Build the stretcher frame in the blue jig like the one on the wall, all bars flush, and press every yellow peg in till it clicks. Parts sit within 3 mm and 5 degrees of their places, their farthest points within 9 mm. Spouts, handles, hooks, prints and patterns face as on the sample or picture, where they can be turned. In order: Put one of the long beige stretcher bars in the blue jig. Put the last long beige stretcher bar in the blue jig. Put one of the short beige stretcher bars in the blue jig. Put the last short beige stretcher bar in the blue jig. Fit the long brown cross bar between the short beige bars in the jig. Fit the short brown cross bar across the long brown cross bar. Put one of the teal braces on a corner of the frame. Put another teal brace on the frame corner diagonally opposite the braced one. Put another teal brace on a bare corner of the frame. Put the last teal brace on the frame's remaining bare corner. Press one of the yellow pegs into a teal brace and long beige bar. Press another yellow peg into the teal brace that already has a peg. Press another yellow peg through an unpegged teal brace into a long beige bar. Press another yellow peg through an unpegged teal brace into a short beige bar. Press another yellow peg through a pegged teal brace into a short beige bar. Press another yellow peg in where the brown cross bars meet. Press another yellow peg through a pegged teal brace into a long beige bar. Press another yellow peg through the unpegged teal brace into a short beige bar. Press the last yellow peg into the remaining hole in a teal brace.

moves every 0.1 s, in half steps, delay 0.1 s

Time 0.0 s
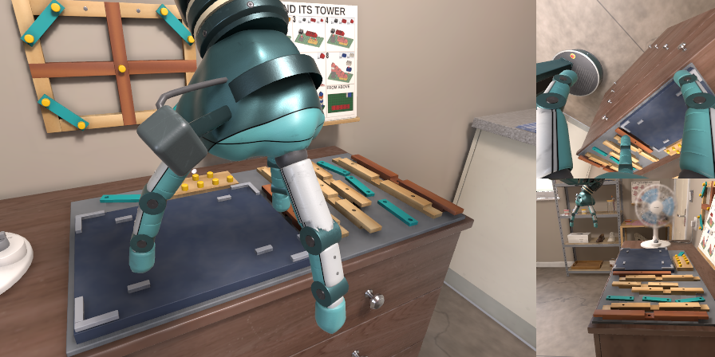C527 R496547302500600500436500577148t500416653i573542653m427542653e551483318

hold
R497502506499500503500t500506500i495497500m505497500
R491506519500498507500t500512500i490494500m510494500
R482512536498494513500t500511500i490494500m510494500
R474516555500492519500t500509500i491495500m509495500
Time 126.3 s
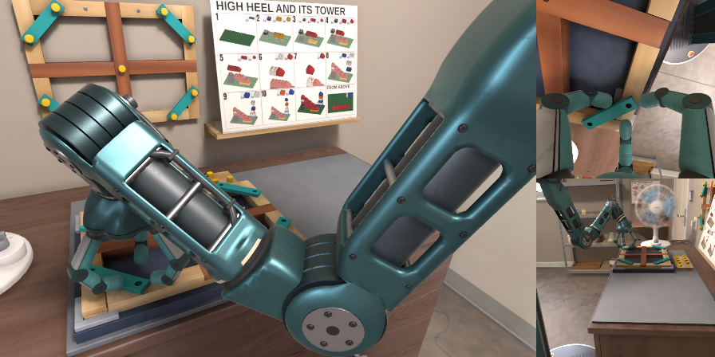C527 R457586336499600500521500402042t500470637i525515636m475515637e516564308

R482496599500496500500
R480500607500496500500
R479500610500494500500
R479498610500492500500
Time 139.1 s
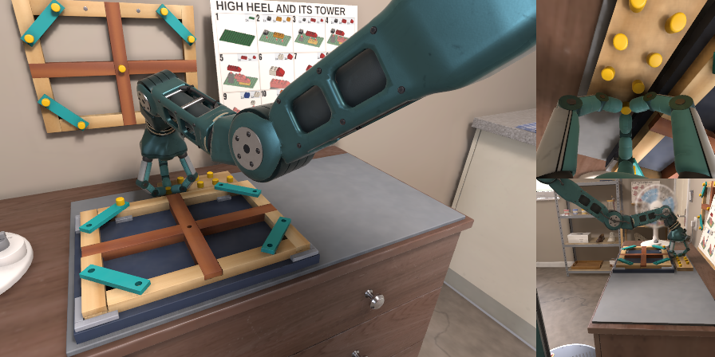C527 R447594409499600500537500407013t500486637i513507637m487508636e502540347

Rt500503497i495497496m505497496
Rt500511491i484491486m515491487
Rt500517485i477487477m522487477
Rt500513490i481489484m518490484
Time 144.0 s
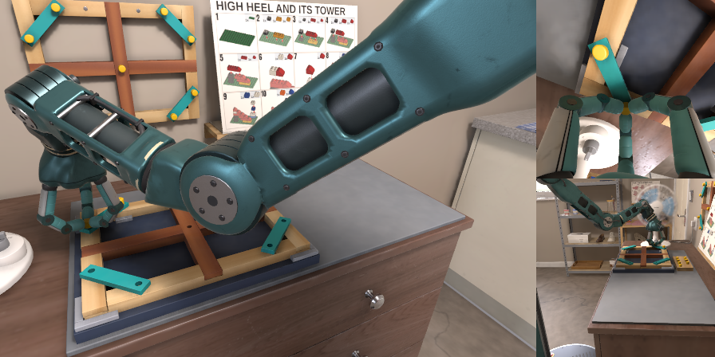C527 R425588367500600500537500407010t500487635i512507635m488507635e491544325

R500500500t500515489i480488482m520489483
R500498500t500505497i492495495m508496495
Rt500499500i500500501m500500501
R500496500t500498500i501501500m499501500
R501486502t500498500i502501500m498501500
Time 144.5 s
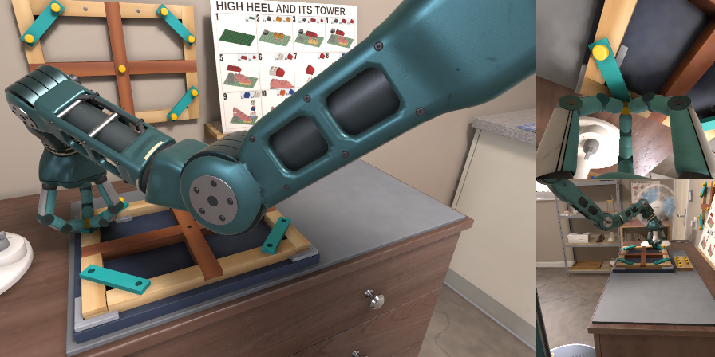C527 R425588367500600500537500407011t500486636i512507636m488507636e491544325

R502476508t500498499i502501499m498501499
R513470530500502500500t500495500i504502500m496502500
R524472553500504500500i504502500
R537482578500504500500m497502501
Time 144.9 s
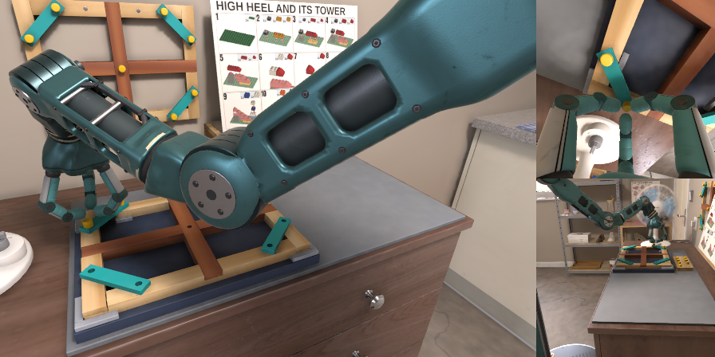C527 R427583370500600500536500407018t500482635i515509636m485509636e491543327

R542492594500504500500t500498501
R548498604500506500500
R548500604500506500500
R548502604500506500500
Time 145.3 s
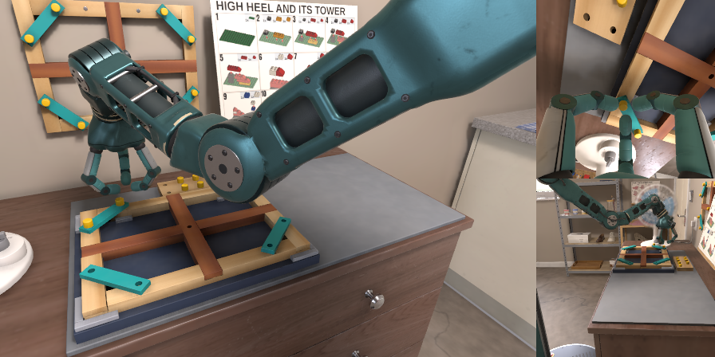C527 R436581390500600500532500405023t500480636i517510636m483510636e494541336

R547500603
R547500603502504499500
R545502599
R536514581
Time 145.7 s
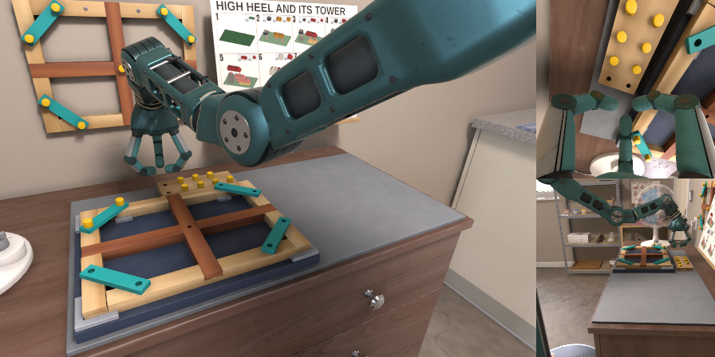C527 R446582411500600500529500404023t500480636i517510636m483510636e498536348

R528526560501502502500
R515532533i501500501
R506530515
R499518503
